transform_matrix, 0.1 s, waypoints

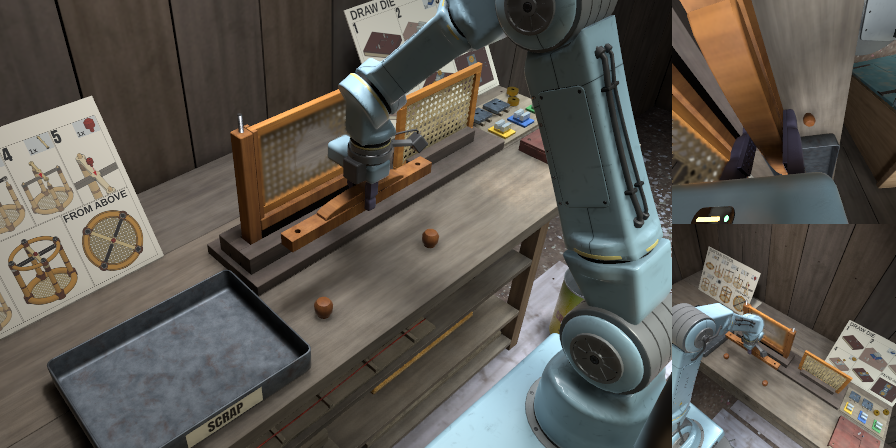R 496 7 144, -1 1 -100, -100 -1 1, 27. Base. Camera -98 618 779, 58 -52 -63, -67 -74 0
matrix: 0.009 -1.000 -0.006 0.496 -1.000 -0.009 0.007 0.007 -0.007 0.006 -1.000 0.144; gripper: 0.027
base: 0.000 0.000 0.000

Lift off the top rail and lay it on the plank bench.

matrix: 0.009 -1.000 -0.002 0.496 -1.000 -0.009 0.010 0.007 -0.010 0.001 -1.000 0.044; gripper: 0.001
base: 0.001 0.000 0.000
